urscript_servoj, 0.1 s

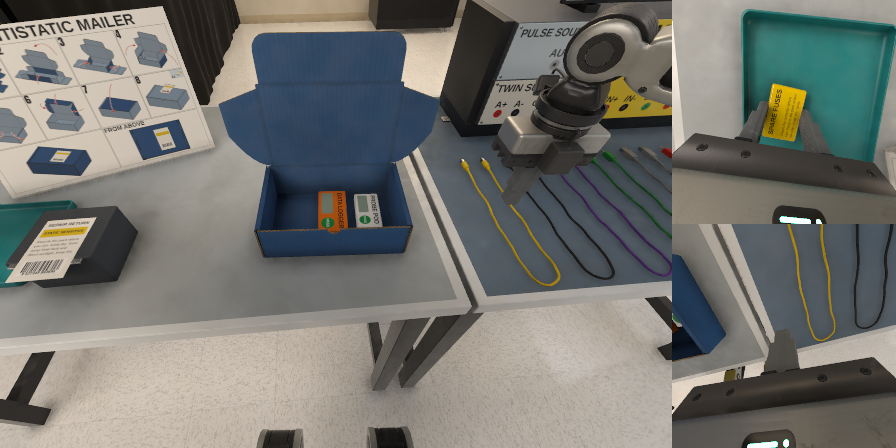R joints 91 60 -89 104 91 -92 44, 436 -281 121, 0 0 -100, 0 -100 0, 0. L joints 80 74 -101 49 83 -63 66, 392 716 20, 3 34 -94, 100 -9 0, 44. Torso joints 386. Base. Head -1 50. Camera 117 -1 435, 65 -1 -76, -2 -100 0
servoj([1.5875, 1.0407, -1.5581, 1.8163, 1.5885, -1.5972, 0.7733]) # right
rq_move(255) # right
servoj([1.3994, 1.2974, -1.7702, 0.8618, 1.4420, -1.0973, 1.1441]) # left
rq_move(153) # left
set_torso([0.386])
set_base([0.000, 0.000, 0.0000])
set_head([-0.0173, 0.8688])

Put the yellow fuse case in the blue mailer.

servoj([1.5874, 1.0424, -1.5580, 1.8177, 1.5884, -1.5967, 0.7730]) # right
servoj([1.4537, 1.3261, -1.7490, 0.9013, 1.4016, -1.1594, 1.1436]) # left
rq_move(176) # left
set_head([-0.0183, 0.8681])
